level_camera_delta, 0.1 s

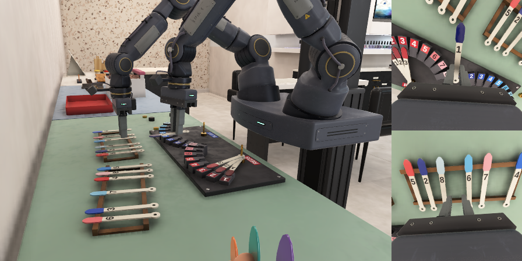R -238 283 961, 0 100 0, -37 0 93, 24. L -53 239 852, -5 100 -6, -68 1 73, 12. Base. Camera 330, 0 27 96, 100 -1 0

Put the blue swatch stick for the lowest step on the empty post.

R500500499500500500500 L521501551499485502488 B500500500
